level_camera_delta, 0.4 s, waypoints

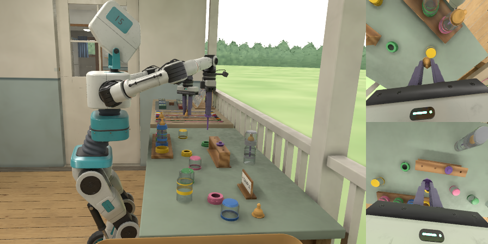R 136 269 1481, 0 100 0, 8 0 -100, 14. L 33 332 1778, 0 100 0, -83 0 56, 24. Base. Camera 493, 0 21 98, 100 -2 0

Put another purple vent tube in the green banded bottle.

R427484545500468500498 L486476552500485500498 B500500500
